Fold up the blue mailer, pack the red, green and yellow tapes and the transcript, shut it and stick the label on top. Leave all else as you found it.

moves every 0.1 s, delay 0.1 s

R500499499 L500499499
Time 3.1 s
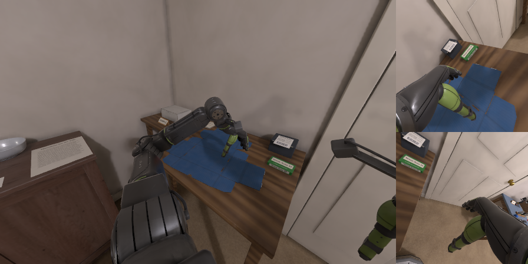C528 R586567280500600501591500541096t515488623i521606624m504606625r487607622l472604602e597523199 L541580362500600499409500459096t515512623i521394624m504394625r487393622l472396602e455570349 E565528

R500498499 L500497499
R500494499e500495501 L500494499e500496500
R500489499e500489501 L500489499e500491500
R500484499e500484501 L500484499e500486500
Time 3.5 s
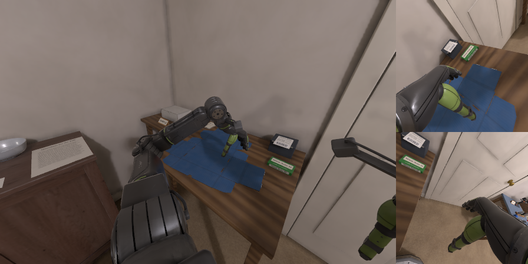C528 R586566280500600501591500541096t515488623i521606624m504606625r487607622l472604602e597523199 L541580362500600499409500459096t515512623i521394624m504394625r487393622l472396602e455570349 E565528

R500480499e500481501 L500480499e500482500
R500476499e499478501 L500476499e500478500
R500473498e498477501 L500472499e500475501
R499477498e499479501 L500476499e500479500
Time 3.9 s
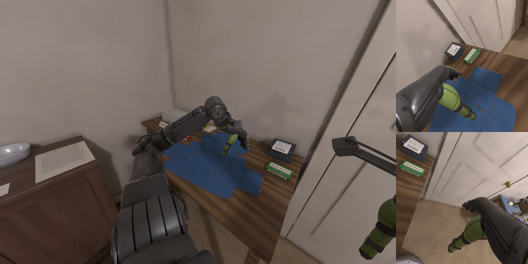C528 R586565280500600501591500541096t515488623i521606624m504606625r487607622l472604602e596522199 L541578362500600499409500459096t515512623i521394624m504394625r487393622l472396602e454568349 E565528

R499479499e499480501 L500479498e500481500
R500481499e499481502 L500480498e500483500
R500481499e500482501 L500480499e500484500
R500480499e500481501 L500480499e500483500
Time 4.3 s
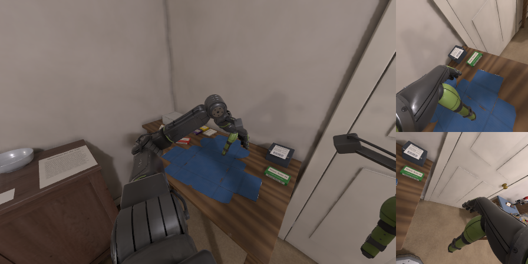C528 R586565280500600501591500541096t515488623i521606624m504606625r487607622l472604602e596523199 L541578362500600499409500459096t515512623i521394624m504394625r487393622l472396602e454569349 E565528

R500480499e500480501 L500480499e500482500
R499479498e500480501 L500479499e500481500
R499480498e500480501 L500479498e500482500
R500479499e500480501 L500478498e500481500
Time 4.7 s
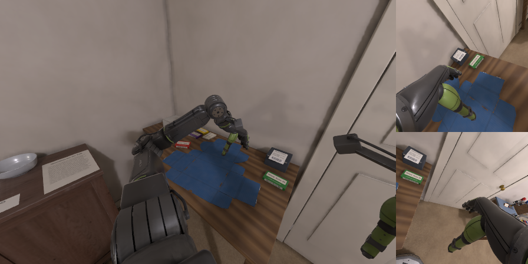C528 R586565280500600501591500541096t515488623i521606624m504606625r487607622l472604602e596523199 L541578362500600499409500459096t515512623i521394624m504394625r487393622l472396602e454569349 E565528

R500478499e499479501 L499477499e500480500
R499480498e499480501 L499479499e500482500
R499481498e500482501 L500481499e500484500
R500481499e500482502 L500481498e500483500
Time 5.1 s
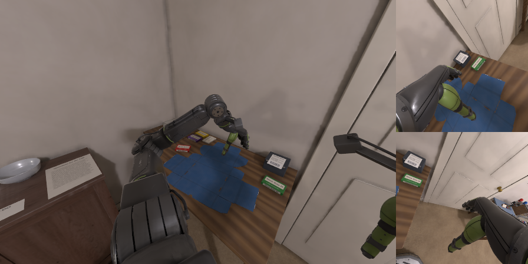C528 R586565279500600501591500541096t515488623i521606624m504606625r487607622l472604602e596522199 L541578362500600499409500459096t515512623i521394624m504394625r487393622l472396602e455568349 E565528

R500480499e500481502 L500479498e500482500
R499479498e500479501 L499478498e500481500
R499479498e500479501 L499479499e500482499
R499478498e499478501 L499478499e500480500
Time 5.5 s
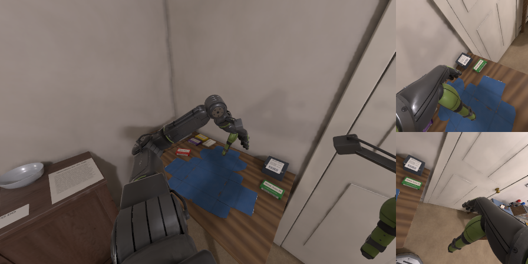C528 R586565279500600501591500541096t515488623i521606624m504606625r487607622l472604602e596523199 L541578362500600499409500459096t515512623i521394624m504394625r487393622l472396602e454569349 E565528

R499480499e499481502 L500479499e500481500
R499481499e500482502 L500480498e500482500
R500483498e501482502 L499483498e500485499
R500488498e501486501 L499488498e500490499
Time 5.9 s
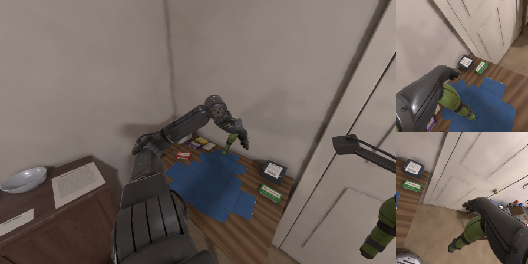C528 R586565280500600501591500541096t515488623i521606624m504606625r487607622l472604602e596523199 L541578362500600499409500459096t515512623i521394624m504394625r487393622l472396602e454569349 E565528

R500494498e500493502 L500494499
hold
R499498499
hold
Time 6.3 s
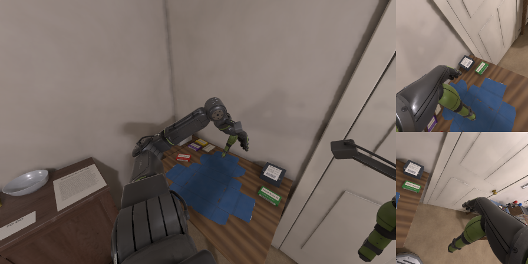C528 R586567279500600501591500541096t515488623i521606624m504606625r487607622l472604602e597523199 L541580362500600499409500459096t515512623i521394624m504394625r487393622l472396602e454570349 E565528

L499497498
hold
B500502502
B501507507
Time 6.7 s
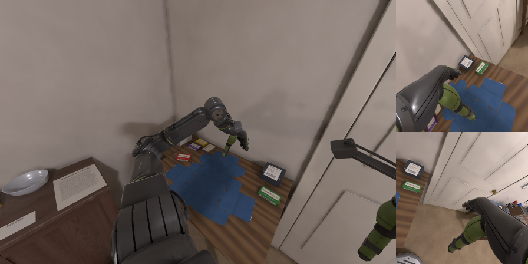C528 R586567280500600501591500541096t515488623i521606624m504606625r487607622l472604602e596523199 L541580362500600499409500459096t515512623i521394624m504394625r487393622l472396602e454570349 E565528

B503515515
B504523523
R498499503 B504531530
B505538536
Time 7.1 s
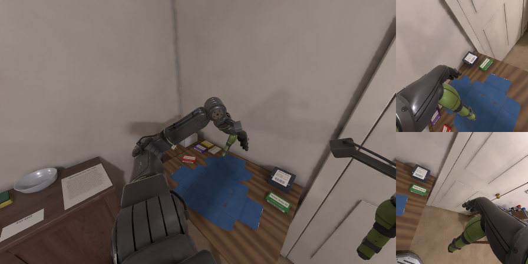C528 R586567280500600501591500541096t515488623i521606624m504606625r487607622l472604602e596523198 L541580362500600499409500459096t515512623i521394624m504394625r487393622l472396602e455570349 E565528

B506543541
B506547546
B506551550
B507554552
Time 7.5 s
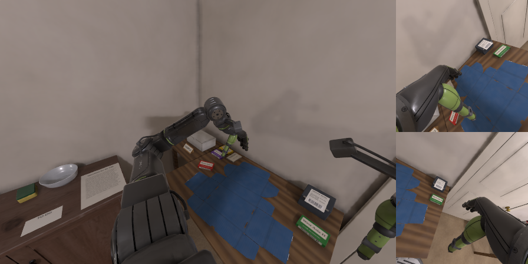C528 R585567280500600501591500541096t515488623i521606624m504606625r487607622l472604602e596523195 L541580362500600499409500459096t515512623i521394624m504394625r487393622l472396602e457570347 E565528

B507555553
B507555554
B506554552
B506552551
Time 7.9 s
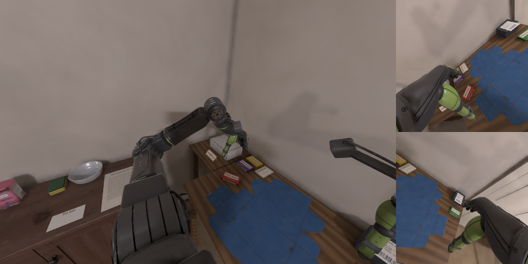C528 R585567279500600500591500541096t515488623i521606624m504606625r487607622l472604602e596523198 L541580362500600499409500459096t515512623i521394624m504394625r487393622l472396602e454570348 E565528

B506549547
B506544543
B506539538
B505533533
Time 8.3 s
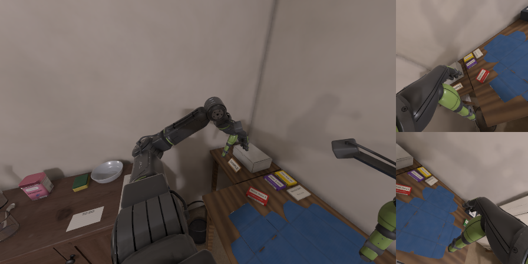C528 R586567279500600501591500541096t515488623i521606624m504606625r487607622l472604602e597523194 L541580361500600499409500459096t515512623i521394624m504394625r487393622l472396602e457570346 E565528

B504526526
B503519519
B502511511
hold
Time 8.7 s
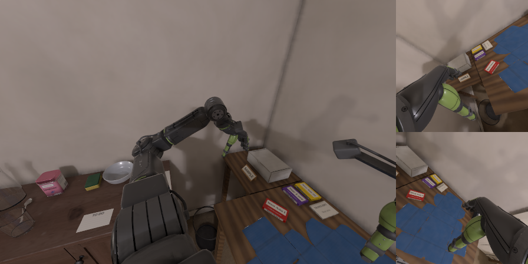C528 R586567279500600500591500541096t515488623i521606624m504606625r487607622l472604602e597523197 L541580361500600499409500459096t515512623i521394624m504394625r487393622l472396602e455569347 E565528

hold
hold
hold
hold
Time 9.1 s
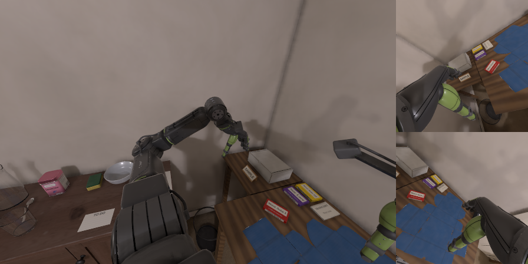C528 R586567279500600501591500541096t515488623i521606624m504606625r487607622l472604602e596523199 L541579362500600499409500459096t515512623i521394624m504394625r487393622l472396602e454570349 E565528

hold
hold
hold
hold
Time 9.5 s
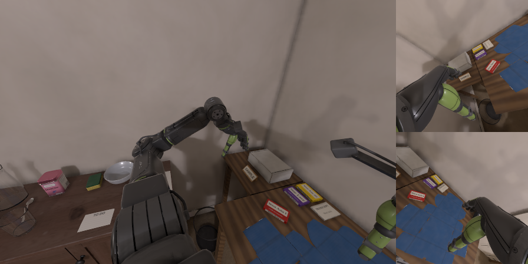C528 R586567279500600501591500541096t515488623i521606624m504606625r487607622l472604602e597523198 L541580362500600499409500459096t515512623i521394624m504394625r487393622l472396602e454570348 E565528

hold
E496501
E480508
E451518
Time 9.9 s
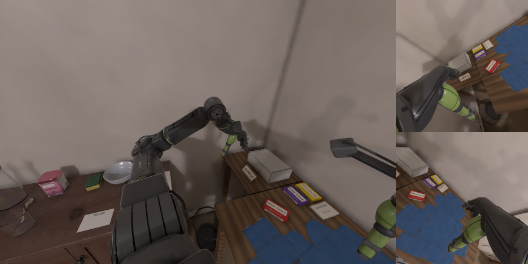C529 R584566282500600501590500543096t515488623i521606624m504606625r487607622l472604602e597523201 L538580363500600499410500457096t515512623i521394624m504394625r487393622l472396602e451570348 E564528

E418531
E388542
E368550
E357553
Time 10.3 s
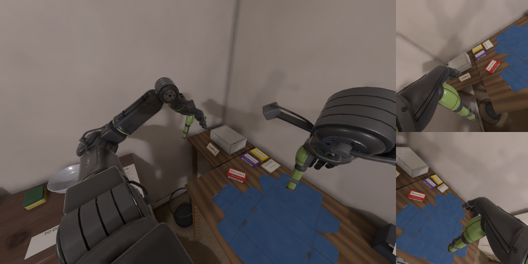C538 R553563313500600501564500577096t515488623i521606624m504606625r487607622l472604602e598519245 L477576368501600499436500423096t515512623i521394624m504394625r487393622l472396602e405566318 E539537

E359553
E374547
E400538
E434525
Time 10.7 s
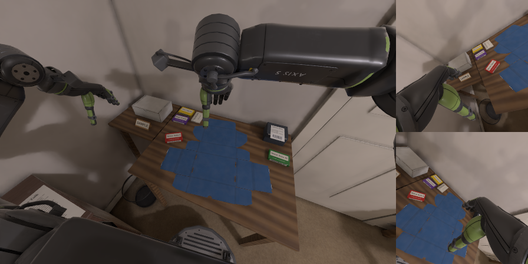C550 R499558331499600500513500599096t515488623i521606624m504606625r487607622l472604602e573514298 L405571336501600500487500401096t515512623i521394624m504394625r487393622l472396602e371561255 E507549

hold
hold
hold
hold
